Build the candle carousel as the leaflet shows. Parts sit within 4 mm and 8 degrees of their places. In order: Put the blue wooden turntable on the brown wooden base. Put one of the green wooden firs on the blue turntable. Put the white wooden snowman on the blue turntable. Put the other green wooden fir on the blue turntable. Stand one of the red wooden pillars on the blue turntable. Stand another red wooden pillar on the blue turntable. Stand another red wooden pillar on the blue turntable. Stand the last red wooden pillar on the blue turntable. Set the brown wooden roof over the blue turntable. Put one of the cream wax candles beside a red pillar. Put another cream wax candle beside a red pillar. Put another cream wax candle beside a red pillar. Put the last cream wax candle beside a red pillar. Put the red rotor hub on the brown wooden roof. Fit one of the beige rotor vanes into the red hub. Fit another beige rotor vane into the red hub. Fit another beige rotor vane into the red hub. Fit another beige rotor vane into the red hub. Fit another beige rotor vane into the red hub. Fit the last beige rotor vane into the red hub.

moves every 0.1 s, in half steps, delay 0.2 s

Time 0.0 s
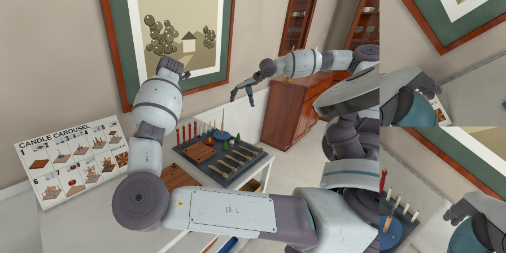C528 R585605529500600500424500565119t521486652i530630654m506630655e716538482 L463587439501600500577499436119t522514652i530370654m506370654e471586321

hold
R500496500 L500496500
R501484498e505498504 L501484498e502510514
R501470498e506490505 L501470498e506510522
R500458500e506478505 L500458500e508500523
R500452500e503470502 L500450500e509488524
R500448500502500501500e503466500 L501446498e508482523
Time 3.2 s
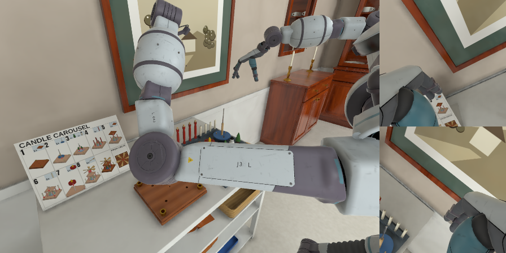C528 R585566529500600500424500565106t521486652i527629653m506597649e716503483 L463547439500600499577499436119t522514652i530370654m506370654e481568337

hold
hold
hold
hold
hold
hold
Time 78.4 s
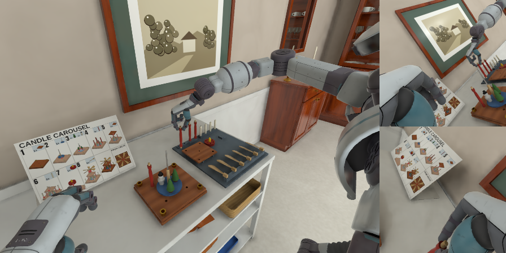C528 R485618468495600501402495518003t521540652i524573654m509555579e622541499 L440592312495586551508551415062t522483653i530401654m506401654e527625239

R481490396e446486472
R480490397e443490470
R481494398e444492468
R482500401e441500466
R481500408e446496465
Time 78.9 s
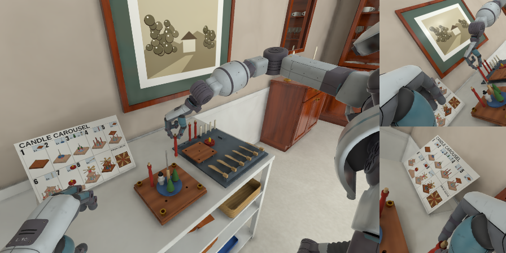C528 R479615441495600501402495518003t521540652i524573654m509555579e608538493 L440592312495586551508551414062t522483653i530401654m506401654e527625239

R489524424
R488522446
R498540473
R498526493
R500514500
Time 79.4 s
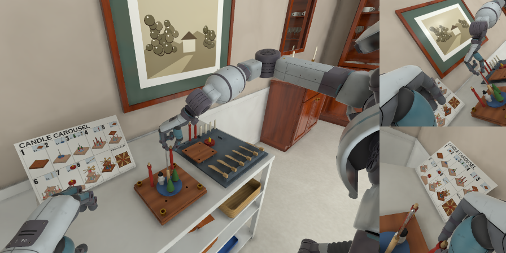C528 R476619421495600501402495518003t521540652i524573654m509555579e595539485 L440592311496586551508551414062t522483653i530401654m506401654e527625239

R503506500
hold
R500500500
Rt503513496
R497504500500500497500
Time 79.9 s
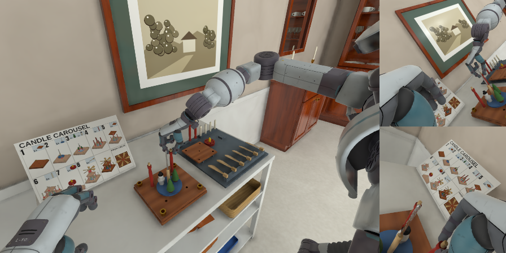C528 R476621421495600501402495518003t521540652i524573654m509555579e595542485 L440592312495586551508551415062t522483653i530401654m506401654e527625239

R497508500
R499510502
R500510500
R500510500
R500510500e495496496
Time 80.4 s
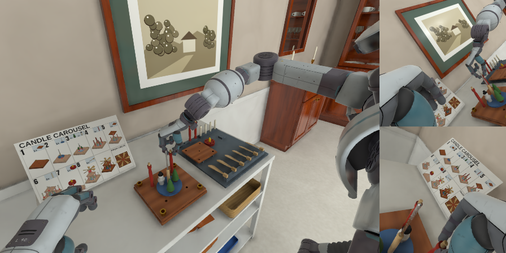C528 R475623421496600501402496518003t522540652i524573654m509555579e594543484 L440592312495586551508551415062t522483653i530401654m506401654e527625239

R500514500e497498498
R500500500e502504501
hold
hold
hold
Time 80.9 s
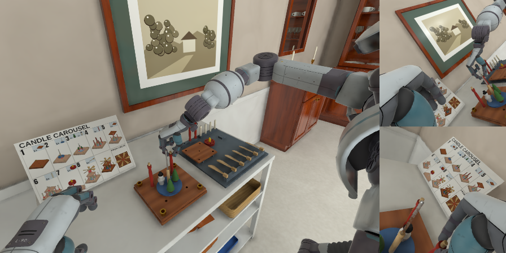C528 R475623421496600501402496518003t522541652i524573654m509555579e593543484 L440592312495586551508551415062t522483653i530401654m506401654e527625239

hold
hold
hold
R499504502
R500508503
R502510501
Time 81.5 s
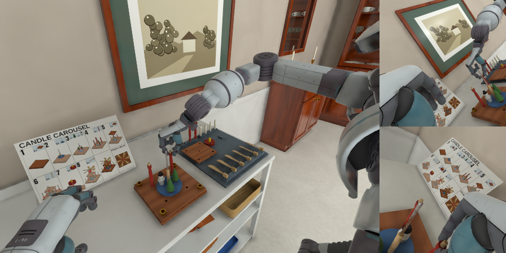C528 R475623421496600501402496518003t522541652i524573654m509555579e594543484 L440592312495586551508551415062t522483653i530401654m506401654e527625239

R500510500
R498510499
R500508500
R500504500
hold
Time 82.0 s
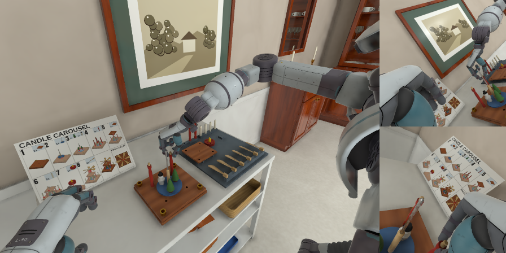C528 R475626421496600501402496518003t522541652i524573654m509555579e594545484 L440592312495586551508551415062t522483653i530401654m506401654e527625239

hold
Rt501512497i501489497
Rt501505499i501495499
Rt500499500i501500500
Ri500500499
Rt500499500i500501500
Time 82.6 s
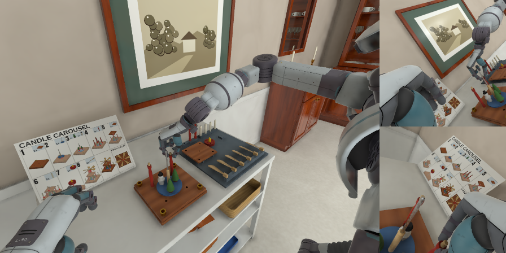C528 R475626421496600501402496518004t522540652i524574655m509555579e594545484 L440592312495586551508551415062t522483653i530401654m506401654e527625239

hold
Rt500499500i499502500
Rt500494500i499507500m500500502
Rt500492500i499509500
Rm500499509
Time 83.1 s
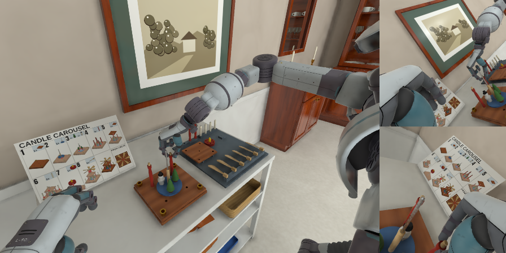C528 R475626421496600501402496518007t522538653i524576655m509555579e594545484 L440592312495586551508551415062t522483653i530401654m506401654e527625239

Rt499497500i499504500m500500507
Rt499499501m500500508
Rm500500503
R500492500m500500503
R502480501m500500503
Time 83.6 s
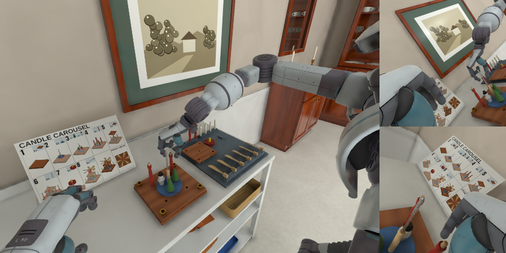C528 R475626421496600501402496518019t521531653i523585655m509555587e594545484 L440592312495586551508551415062t522483653i530401654m506401654e527625239

R506472519
R513474542m499500502
R520480570m499500502e547484530
R527484588e556486535
R528486599m500500501e568486539
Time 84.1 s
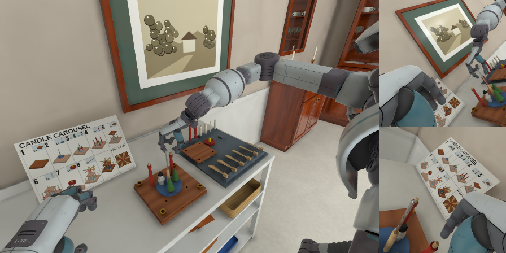C528 R476621425496600501402496518019t521530654i522585655m509555591e597543486 L440592311495586551508551415062t522483653i530401654m506401654e527625239

R530488603e571492538
R531488606e571494536
R531494606e564500531
R530488607e562498527
R531490606e562496524
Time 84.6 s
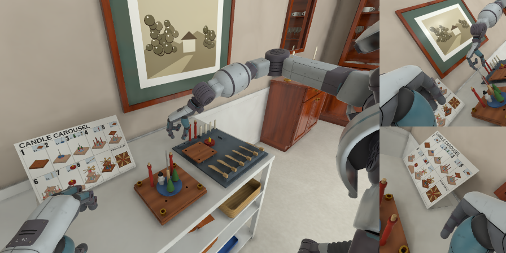C528 R484618450496600501402496517019t521530654i522585655m508554593e614540496 L440592312495586551508551415062t522483653i530401654m506401654e527625239

R532490604e559502522
R531490606e560502520
R530494603e551502516
R527496600e548502513
R525500586e542508511
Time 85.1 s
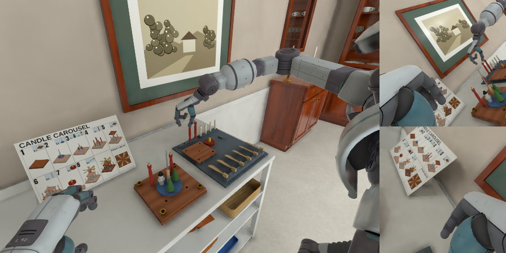C528 R492615478496600501402496517019t521530654i522585655m508554593e630540502 L440592312495586551508551415062t522483653i530401654m506401654e527625239

R523506572500502500500e528512509
R513508550e516508505
R507516528
R503516510
hold
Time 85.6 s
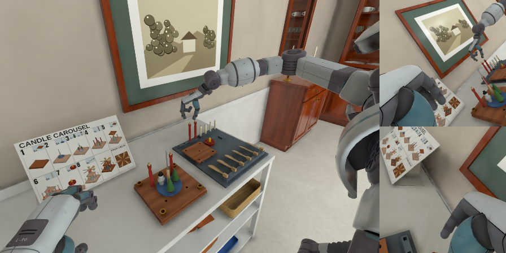C528 R499615499496600501402496518019t521530654i522585655m508554593e639542505 L440592312495586551508551415062t522483653i530401654m506401654e527625239

hold
R500510500
R500524500
R500538500
R498544499
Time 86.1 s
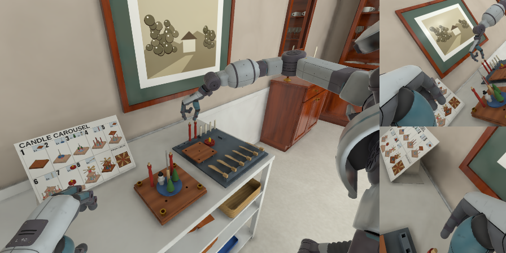C528 R499618500496600501402496518019t521530654i522585655m508554593e639543505 L440592312495586551508551415062t522483653i530401654m506401654e527625239

R500540500e493514500
R500530500
hold
R500504500
R500500500
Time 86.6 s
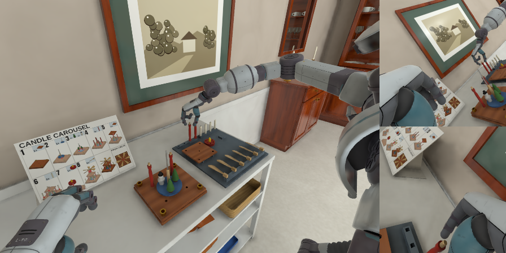C528 R499628501496600501402496518019t521530654i522585655m508554593e638547505 L440592312495586551508551415062t522483653i530401654m506401654e527625239

Rt500505500i500497500
Rt500508500i501493500
Rt500511499i501490500
Rt500506499i501489500
Rt500504500i500495500
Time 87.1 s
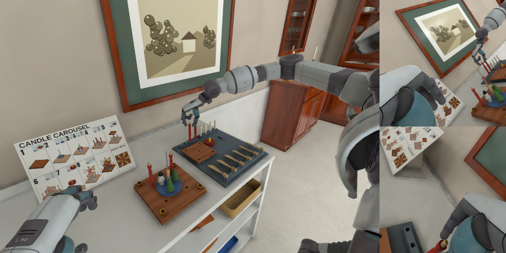C528 R499628500496600501402496518012t521536654i523581655m508554593e638548505 L440592312495586551508551415062t522483653i530401654m506401654e527625239

Rt500499500i500499500
Rt501505498i501496498m500500499
Rt502511496i502490496m500499496
Rt501515495i502486495
Rt501513496m500500496
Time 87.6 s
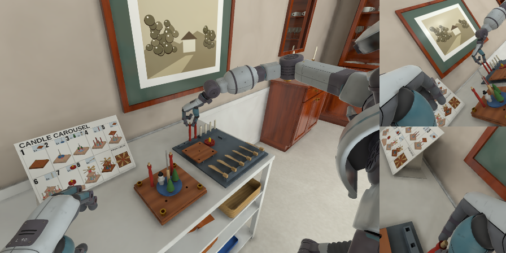C528 R499628500496600501402496518004t521540653i524575655m508555592e638548505 L440592312495586551508551415062t522483653i530401654m506401654e527625239

Rm500500496
Rm500500496
Rm500500496
Rm500500496
hold
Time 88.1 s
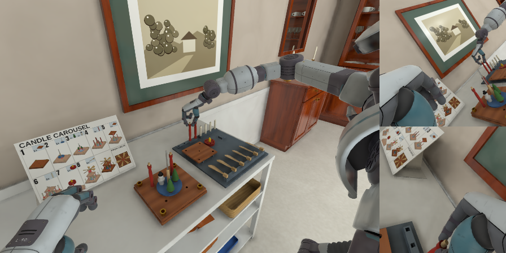C528 R499628500496600501402496518002t521541652i524574654m508554586e638548505 L440592312495586551508551415062t522483653i530401654m506401654e527625239

R500492500m500500496
R500480500
R498468489
R500462467m500501498
R500462440e500472497
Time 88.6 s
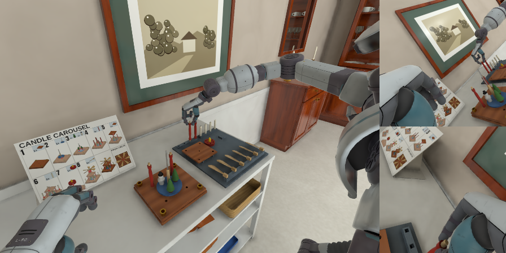C528 R499625500496600501402496518003t521541652i524574654m509554580e638547505 L440592312495586551508551415062t522483653i530401654m506401654e527625239

R501464416e495472496
R500468400e486478495
R502474391e480478493
R499470392e474478491
R500474390e468480489
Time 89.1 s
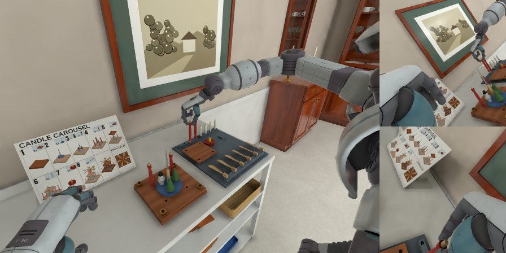C528 R499617481496600501402496518003t521541652i524574654m509555579e637542504 L440592312495586551508551415062t522483653i530401654m506401654e527625239

R500478390e462482487
R497474390e459476484
R494476388e452478481
R490472390e445478476
R484472391e434482471
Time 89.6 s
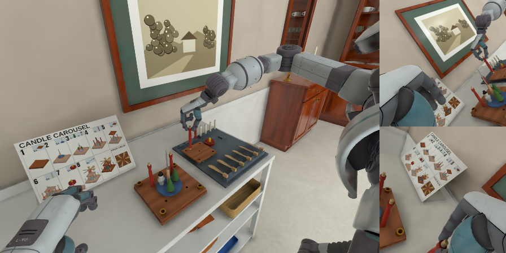C528 R499610452496600501402495519003t521541652i524574654m509555579e629536501 L440592312495586551508551414062t522483653i530401654m506401654e527625239

R478472393e432476467
R475478394500498497500e423484460
R465460396e424468455
R465478396e420480450
R457470400e419478442
